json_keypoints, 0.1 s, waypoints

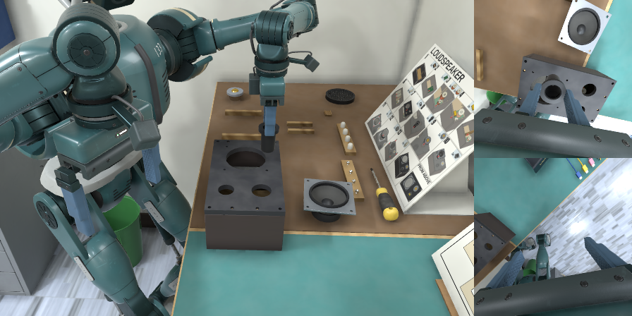R 382 -313 309, 0 0 -100, 0 -100 0, 110. L 373 115 207, 1 0 -100, 53 -85 1, 42. Base. Camera 728 -579 656, -44 70 -57, 85 53 0
{"right": {"points": [381.8, -313.1, 429.1, 381.6, -247.7, 309.3, 381.6, -377.7, 308.9]}, "left": {"points": [372.1, 115.7, 326.7, 389.5, 88.9, 206.9, 356.6, 141.4, 206.4]}, "base": [0.0, 0.0, 0.000]}

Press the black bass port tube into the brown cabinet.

{"right": {"points": [381.6, -312.4, 429.1, 381.6, -247.4, 309.1, 381.6, -377.4, 309.1]}, "left": {"points": [360.1, 38.6, 342.8, 374.4, 15.8, 223.0, 347.6, 60.3, 222.6]}, "base": [-0.1, 0.8, -0.001]}
